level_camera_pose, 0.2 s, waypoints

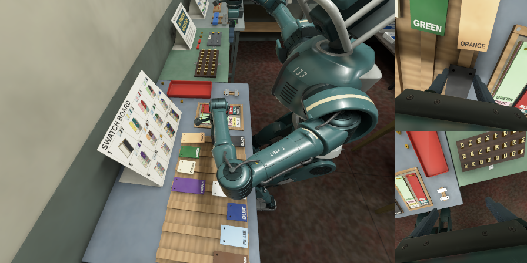R 149 427 950, 0 100 0, 13 0 99, 110. L 54 688 486, 1 100 0, 13 0 99, 57. Base. Camera 1515, -4 79 61, 100 5 0
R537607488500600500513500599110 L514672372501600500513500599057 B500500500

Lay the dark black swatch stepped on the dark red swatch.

L513666373500600500513500599046
